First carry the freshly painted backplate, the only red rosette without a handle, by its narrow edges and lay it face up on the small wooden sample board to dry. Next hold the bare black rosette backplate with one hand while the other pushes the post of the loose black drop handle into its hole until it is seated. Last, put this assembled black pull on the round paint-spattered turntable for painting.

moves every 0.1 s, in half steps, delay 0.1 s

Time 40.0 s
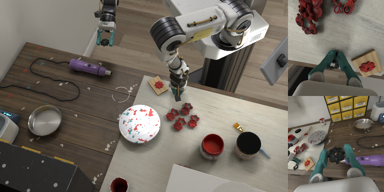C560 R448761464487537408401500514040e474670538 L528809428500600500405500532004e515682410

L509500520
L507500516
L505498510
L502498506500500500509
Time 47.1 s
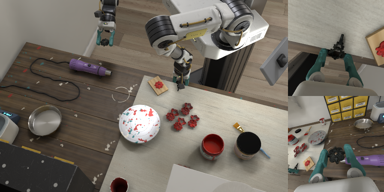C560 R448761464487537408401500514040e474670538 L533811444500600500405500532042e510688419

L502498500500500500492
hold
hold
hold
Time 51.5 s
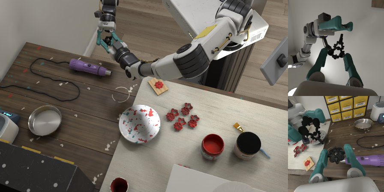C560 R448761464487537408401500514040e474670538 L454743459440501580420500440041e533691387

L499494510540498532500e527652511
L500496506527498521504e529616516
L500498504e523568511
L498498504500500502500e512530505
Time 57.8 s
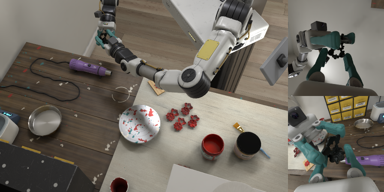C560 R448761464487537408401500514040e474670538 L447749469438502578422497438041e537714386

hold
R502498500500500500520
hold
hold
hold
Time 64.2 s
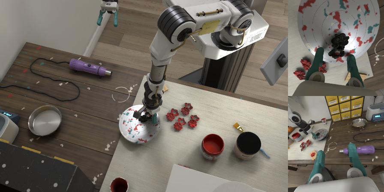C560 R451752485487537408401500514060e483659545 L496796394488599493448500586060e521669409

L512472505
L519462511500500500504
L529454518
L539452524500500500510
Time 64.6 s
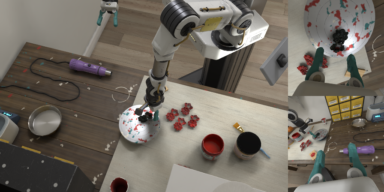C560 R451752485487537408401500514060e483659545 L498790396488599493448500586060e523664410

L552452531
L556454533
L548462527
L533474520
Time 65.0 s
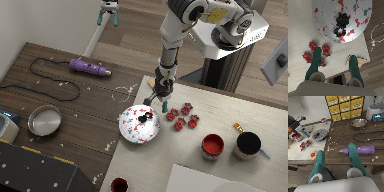C560 R451752485487537408401500514060e483659545 L506782401488599493448500586070e529654414

L519486511
hold
hold
hold
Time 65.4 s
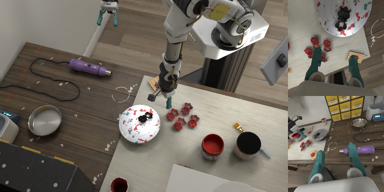C560 R451752485487537408401500514060e483659545 L511778403488599493448500586070e531650417

hold
hold
hold
hold
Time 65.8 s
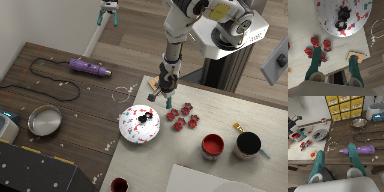C560 R451752485487537408401500514060e483659545 L511778403488599493448500586070e531650416

hold
hold
hold
hold
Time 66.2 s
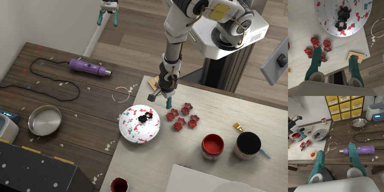C560 R451752485487537408401500514060e483659545 L511778403488599493448500586070e531650416

done
